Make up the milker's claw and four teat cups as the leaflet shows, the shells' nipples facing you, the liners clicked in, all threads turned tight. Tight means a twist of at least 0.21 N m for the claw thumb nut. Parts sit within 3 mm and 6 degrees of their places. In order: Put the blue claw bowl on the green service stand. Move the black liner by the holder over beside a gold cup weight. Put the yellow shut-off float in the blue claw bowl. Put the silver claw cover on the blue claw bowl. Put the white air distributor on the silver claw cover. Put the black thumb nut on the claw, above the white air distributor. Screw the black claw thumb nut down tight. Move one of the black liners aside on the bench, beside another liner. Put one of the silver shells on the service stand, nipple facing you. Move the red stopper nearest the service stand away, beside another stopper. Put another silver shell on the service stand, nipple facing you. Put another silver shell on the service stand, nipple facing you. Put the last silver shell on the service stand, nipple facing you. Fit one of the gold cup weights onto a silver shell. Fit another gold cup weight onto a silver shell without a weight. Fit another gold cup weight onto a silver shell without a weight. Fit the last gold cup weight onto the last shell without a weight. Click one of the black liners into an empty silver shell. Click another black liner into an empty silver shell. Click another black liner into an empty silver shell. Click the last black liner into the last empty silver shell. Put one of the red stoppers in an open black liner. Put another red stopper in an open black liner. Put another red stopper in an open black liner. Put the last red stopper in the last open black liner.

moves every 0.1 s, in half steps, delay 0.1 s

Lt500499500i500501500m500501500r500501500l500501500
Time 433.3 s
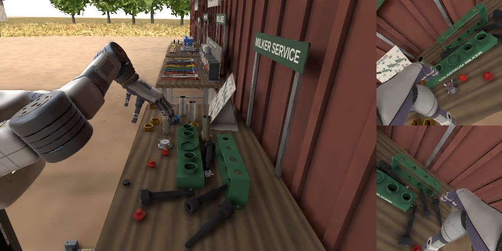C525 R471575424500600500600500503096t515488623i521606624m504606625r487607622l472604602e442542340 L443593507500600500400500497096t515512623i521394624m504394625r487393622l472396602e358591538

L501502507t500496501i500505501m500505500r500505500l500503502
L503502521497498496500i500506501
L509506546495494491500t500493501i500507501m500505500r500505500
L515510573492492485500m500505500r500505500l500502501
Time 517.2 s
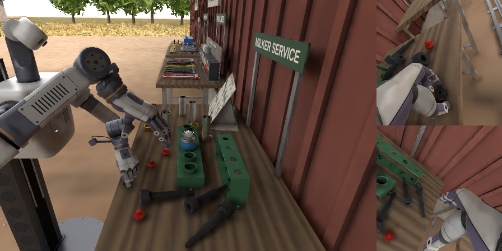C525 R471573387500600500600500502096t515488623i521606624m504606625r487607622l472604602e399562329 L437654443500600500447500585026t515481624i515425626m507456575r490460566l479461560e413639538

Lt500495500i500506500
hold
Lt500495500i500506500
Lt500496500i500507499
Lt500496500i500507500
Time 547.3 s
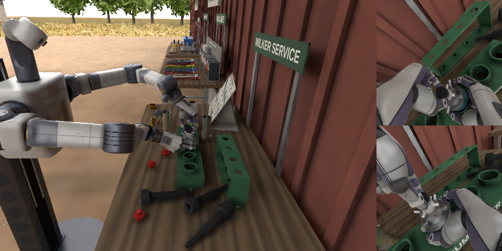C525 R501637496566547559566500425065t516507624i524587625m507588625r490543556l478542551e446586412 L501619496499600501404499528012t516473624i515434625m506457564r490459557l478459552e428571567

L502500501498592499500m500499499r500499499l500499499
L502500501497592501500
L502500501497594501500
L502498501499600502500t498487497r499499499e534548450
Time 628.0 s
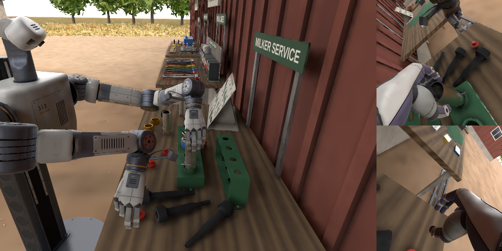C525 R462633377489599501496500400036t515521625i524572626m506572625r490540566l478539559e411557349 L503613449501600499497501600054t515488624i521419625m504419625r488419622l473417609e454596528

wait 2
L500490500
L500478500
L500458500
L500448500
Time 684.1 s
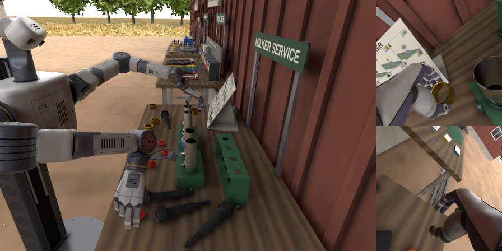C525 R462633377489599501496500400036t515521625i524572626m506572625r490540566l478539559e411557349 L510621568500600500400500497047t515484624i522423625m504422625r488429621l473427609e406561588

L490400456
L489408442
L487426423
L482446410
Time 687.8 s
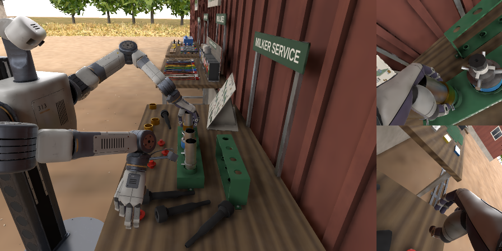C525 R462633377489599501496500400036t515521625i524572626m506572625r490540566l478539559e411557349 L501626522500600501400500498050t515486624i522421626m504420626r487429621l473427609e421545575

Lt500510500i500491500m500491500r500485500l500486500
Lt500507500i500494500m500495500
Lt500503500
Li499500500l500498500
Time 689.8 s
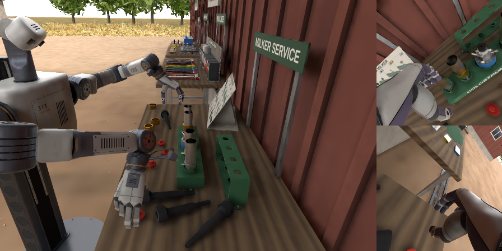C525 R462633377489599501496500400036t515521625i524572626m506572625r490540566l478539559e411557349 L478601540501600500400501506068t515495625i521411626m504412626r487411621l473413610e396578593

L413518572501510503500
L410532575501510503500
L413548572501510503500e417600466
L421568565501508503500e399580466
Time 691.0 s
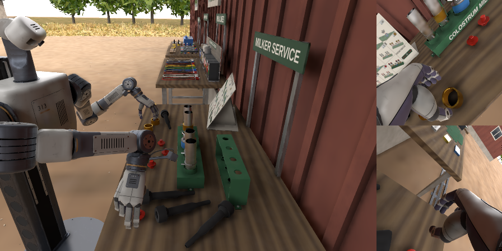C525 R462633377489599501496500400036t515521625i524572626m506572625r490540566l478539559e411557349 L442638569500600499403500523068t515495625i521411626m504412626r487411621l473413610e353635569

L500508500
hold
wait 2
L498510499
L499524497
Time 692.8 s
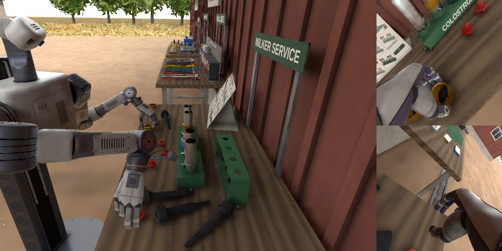C525 R462633377489599501496500400036t515521625i524572626m506572625r490540566l478539559e411557349 L441651568500600500403500523050t515487625i521422626m504421626r487423621l473421609e347639563

Lt500496499i500502499m500502498r500503500l500505500
Lt501483498i500506499m500504498
Lt502471494i500512497m500508498
Lt502471494i500514498l500501500
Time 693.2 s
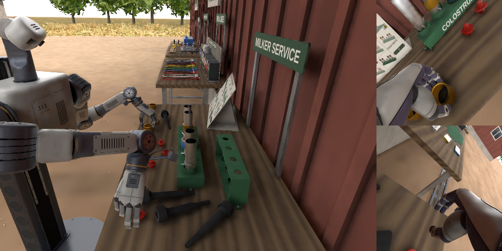C525 R462633377489599501496500400036t515521625i524572626m506572625r490540566l478539559e411557349 L441651568500600500403500523048t515486624i521423625m504422625r487427621l472426609e347639563

Lt502471493i499517497m501512498r500503500l500502500
hold
hold
Lt501472493
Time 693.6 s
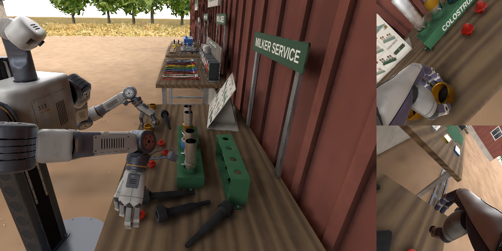C525 R462633377489599501496500400036t515521625i524572626m506572625r490540566l478539559e411557349 L441651568500600500403500523047t516484624i521423625m504422626r487430621l472428609e347639563

hold
L500494500
L500482500
L501460498
L502434496
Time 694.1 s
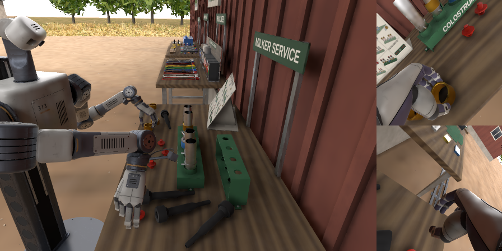C525 R462633377489599501496500400036t515521625i524572626m506572625r490540566l478539559e411557349 L441648568500600500403500523047t516484624i521423626m504422626r487430621l472428609e348638563

L512424475
L525434441
L536450413500498500500
L541458402
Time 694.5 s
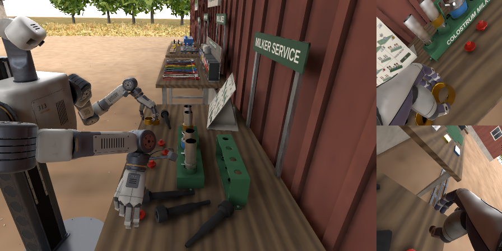C525 R462633377489599500496500400036t515521625i524572626m506572625r490540566l478539559e411557349 L445635561500600500403500523047t516484624i521423626m504422626r487430621l472428609e355635570

L542460400
L541462402500498500500
L542462400
L542460400498498499500
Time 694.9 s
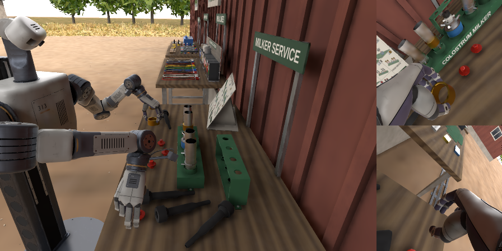C525 R462633377489599500496500400036t515521625i524572626m506572625r490540566l478539559e411557349 L453627541500600500402500522047t516484624i521423626m504422626r487430621l472428609e370629577

L540460404e611430532
L539462408498498499500e610418525
L535466415e600400522
L531472428498498499500e584406513
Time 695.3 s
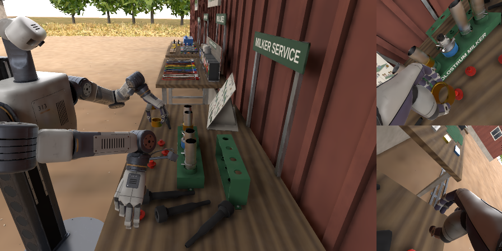C525 R462633377489599500496500400036t515521625i524572626m506572625r490540566l478539559e411557349 L461620521500600500402500520047t516484624i521423626m504422626r487430621l472428609e392615584

L525476441498498499500t500472494e578444490
L524476445498498499500e579498464
L529472432
L538468414e616532408
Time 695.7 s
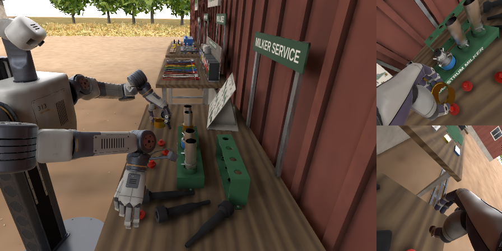C525 R462633377489599500496500400036t515521625i524572626m506572625r490540566l478539559e411557349 L467615509500600500402500519047t515485624i521423626m504422626r487430621l472428609e409603583

L542462400500498500500e619500405
L541458398e608464416
L540456400e593442424
L541458402e580434427
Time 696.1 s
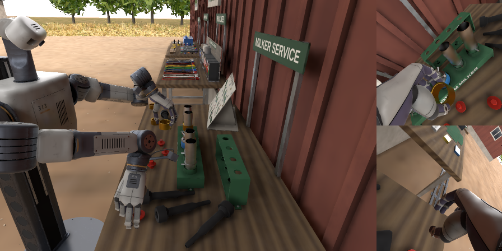C525 R462633377489599500496500400036t515521625i524572626m506572625r490540566l478539559e411557349 L475608490500600500402500518047t514485624i521423626m504422626r487430621l472428609e432604565

L545460404498498499500e570434426
L548462406498500499500e559434426
L554462408e551442420
L560462413499504497500e541458416
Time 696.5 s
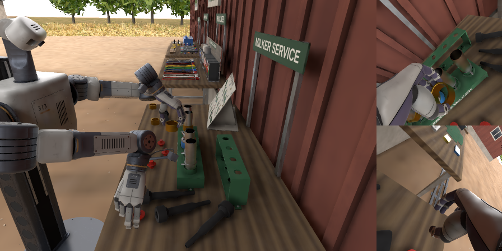C525 R462633377489599500496500400036t515521625i524572626m506572625r490540566l478539559e411557349 L485600470499600500402499517047t514485624i521423626m504422626r487430621l472428609e447591550

L566464416498506499500e534470417
L571466418498508499500
L563484432498508499500
L548508449
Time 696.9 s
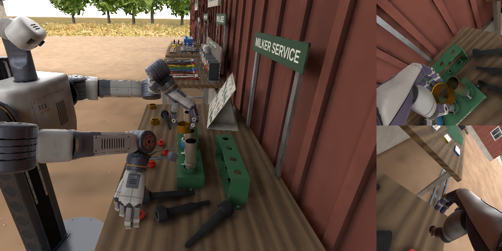C525 R462633377489599500496500400036t515521625i524572626m506572625r490540566l478539559e411557349 L498594453499600500402499521047t514485624i521423626m504422626r487430621l472428609e455583533

L526526472t503471493
L511532492498502499500
L502522501
hold
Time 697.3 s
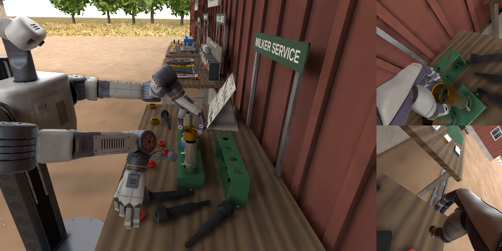C525 R462633377489599500496500400036t515521625i524572626m506572625r490540566l478539559e411557349 L503598448500600499403500523047t515485624i521423626m504422626r487430621l472428609e456584526

hold
hold
L499506497504500495500
L500514496505500494500
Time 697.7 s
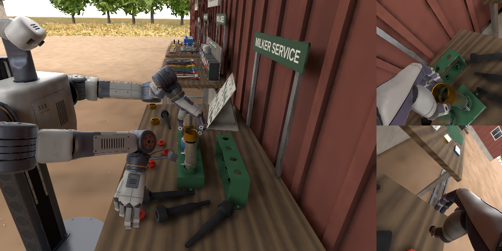C525 R462633377489599501496500400036t515521625i524572626m506572625r490540566l478539559e411557349 L503599448500600499403500523047t515485624i521423626m504422626r487430621l472428609e456585527

L500520496504500495500
L500524500
L500534500
L499546502
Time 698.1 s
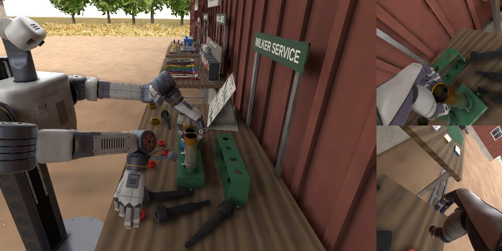C525 R462633377489599501496500400036t515521625i524572626m506572625r490540566l478539559e411557349 L503604448503600502403502524047t515485624i521423626m504422626r487430621l472428609e456587527

L500560500
L500566500e491530514
L500562500e492526512
L500552500e492522512
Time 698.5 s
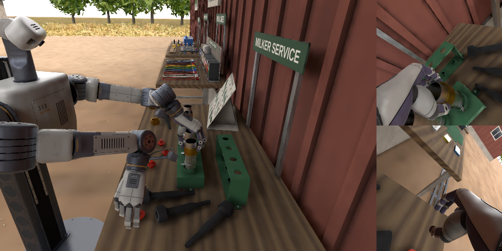C525 R462633377489599501496500400036t515521625i524572626m506572625r490540566l478539559e411557349 L503616448503600502403502524047t515485624i521423626m504422626r487430621l472428609e454593528

L500538500
L498530499
L500520500
L500516500
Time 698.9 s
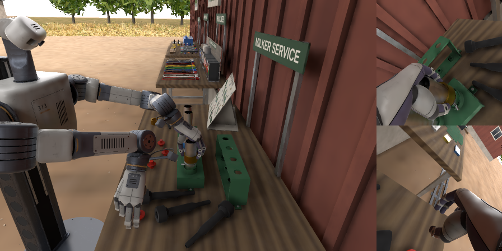C525 R462633377489599501496500400036t515521625i524572626m506572625r490540566l478539559e411557349 L503624448503600502403502524047t515485624i521423626m504422626r487430621l472428609e453597530

L499510502
hold
hold
hold
Lt500485498i499509499m500506499
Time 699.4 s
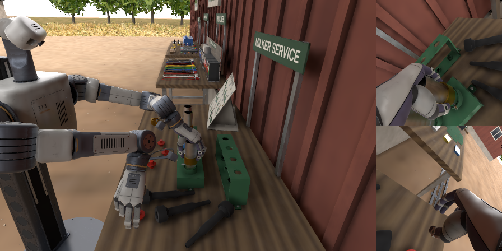C525 R462633377489599501496500400036t515521625i524572626m506572625r490540566l478539559e411557349 L503626448503600502403502524047t515485624i521423626m504422626r487430621l472428609e453598530

Lt500501500i500501500m500501500
Lt500502500i500498500m500498500r500498500l500498500
Lt500504500i500496500m500496500r500495500l500495500
Lt500509500i500490500m500490500r500484500l500486500
Lm500492500r500485500l500485500
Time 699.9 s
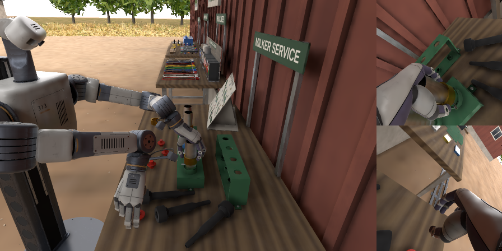C525 R462633377489599501496500400036t515521625i524572626m506572625r490540566l478539559e411557349 L503626448503600502403502524052t515488624i521421626m504420626r487428621l472426609e453598530

Lt500504500i500495500m500496499
hold
Lt500498500i500501500
hold
hold
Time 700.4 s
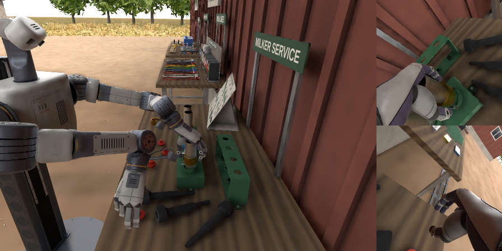C525 R462633377489599501496500400036t515521625i524572626m506572625r490540566l478539559e411557349 L503626448503600502403502524065t515493624i521413626m504413625r487413621l472411609e453598530

L500488500
L500470500
L501442498
L500422500t500502500i500498500m500499500r500498500l500498500
L500406500
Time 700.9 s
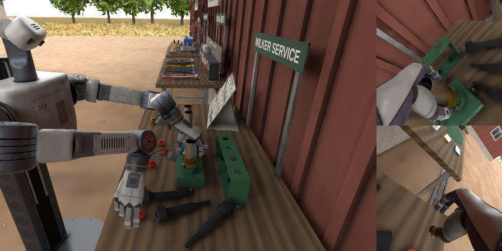C525 R462633377489599501496500400036t515521625i524572626m506572625r490540566l478539559e411557349 L503620448503600502403502523065t515493624i521414626m504413625r487413621l472411609e453595529

L497406505r500498500
L487426533e501464521
L475452568e489476561
L465480599
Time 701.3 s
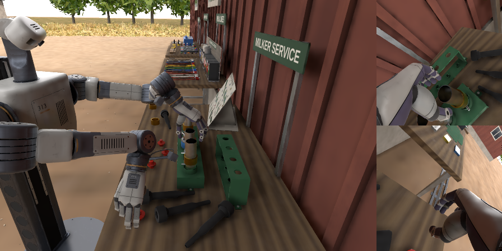C525 R462633377489599501496500400036t515521625i524572626m506572625r490540566l478539559e411557349 L502602450503600502403502524068t515495624i521412626m504412625r487411621l472411609e455587529

L460496609
L458504613499500502500
L459506611
L458506613
